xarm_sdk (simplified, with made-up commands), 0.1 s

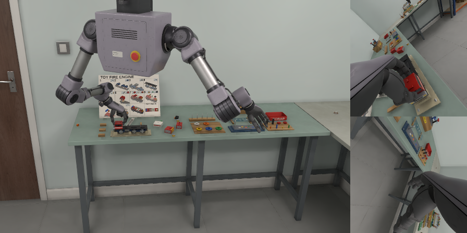R 321 -551 192, -23 -61 -76, 95 2 -30, 96, tips 15 -12 123, 26 105 124, 5 106 125, -16 106 122, -40 102 103. L 299 290 79, 0 0 -100, -50 86 0, 39, tips 15 -19 124, 23 -73 125, 5 -74 125, -12 -43 56, -28 -40 52. Base. Camera -1336 -745 934, 85 35 -39, 38 -92 2
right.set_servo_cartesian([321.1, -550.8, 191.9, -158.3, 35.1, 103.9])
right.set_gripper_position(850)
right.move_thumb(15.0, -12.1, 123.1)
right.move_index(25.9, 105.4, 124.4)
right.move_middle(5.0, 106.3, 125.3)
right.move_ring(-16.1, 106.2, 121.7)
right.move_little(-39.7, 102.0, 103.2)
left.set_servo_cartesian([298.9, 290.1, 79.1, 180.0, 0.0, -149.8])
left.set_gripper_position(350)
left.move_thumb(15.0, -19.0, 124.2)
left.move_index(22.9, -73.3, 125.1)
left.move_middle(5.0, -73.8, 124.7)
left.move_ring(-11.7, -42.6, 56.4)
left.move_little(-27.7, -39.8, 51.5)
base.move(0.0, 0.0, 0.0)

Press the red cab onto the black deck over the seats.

right.set_servo_cartesian([321.2, -551.3, 192.1, -158.3, 35.1, 103.9])
right.move_thumb(15.0, -12.0, 123.1)
right.move_ring(-16.1, 106.2, 121.8)
left.set_servo_cartesian([297.9, 289.9, 69.1, 179.9, -0.1, -149.7])
left.set_gripper_position(210)
left.move_thumb(19.9, -65.4, 104.4)
left.move_index(20.9, -48.5, 118.2)
left.move_middle(5.0, -51.1, 116.9)
left.move_ring(-11.6, -42.2, 56.1)
left.move_little(-27.5, -40.2, 51.0)
base.move(0.1, -0.1, 0.0)
